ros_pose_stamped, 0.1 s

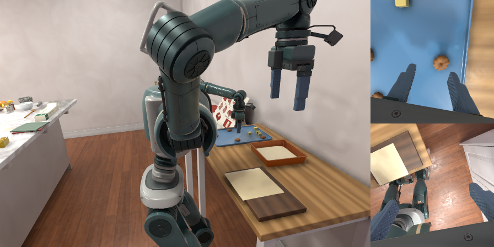R 294 -295 432, 0 0 -100, 0 -100 0, 110. L 386 412 80, 1 14 -99, -11 -98 -14, 50. Base. Camera 32 -795 563, 3 94 -33, 100 -5 -5
right_pose: {position: {x: 0.2940, y: -0.2949, z: 0.4324}, orientation: {x: -1.000, y: 0.001, z: -0.001, w: 0.000}}
right_gripper: {position: 0.1100}
left_pose: {position: {x: 0.3856, y: 0.4118, z: 0.0798}, orientation: {x: -0.996, y: 0.055, z: -0.002, w: 0.071}}
left_gripper: {position: 0.0498}
base: {forward: 0.0000, left: 0.0000, turn_left: 0.000}

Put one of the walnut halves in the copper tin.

right_pose: {position: {x: 0.2940, y: -0.2948, z: 0.4324}, orientation: {x: -1.000, y: 0.001, z: 0.000, w: 0.000}}
left_pose: {position: {x: 0.3836, y: 0.4004, z: 0.0549}, orientation: {x: -0.998, y: 0.055, z: -0.003, w: 0.009}}
base: {forward: -0.0002, left: -0.0001, turn_left: 0.000}
